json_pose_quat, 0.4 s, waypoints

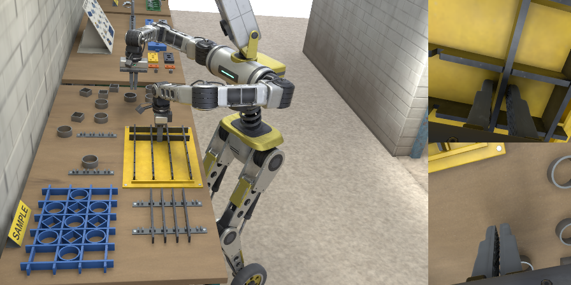R 325 -345 151, 0 0 -100, 87 -49 0, 4. L 333 -116 23, 0 0 -100, -49 -87 0, 18. Base. Camera 1223 1248 975, -56 -65 -51, -79 61 10
{"right": {"position": [0.325, -0.345, 0.151], "rotation": [0.000, 0.864, 0.504, 0.000], "gripper": 0.004}, "left": {"position": [0.333, -0.116, 0.023], "rotation": [0.001, -0.967, 0.255, 0.000], "gripper": 0.018}, "base": [0.000, 0.000, 0.000]}

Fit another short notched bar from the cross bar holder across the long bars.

{"right": {"position": [0.325, -0.345, 0.152], "gripper": 0.007}, "left": {"position": [0.335, -0.110, 0.073], "rotation": [0.001, -0.960, 0.280, 0.000], "gripper": 0.024}}
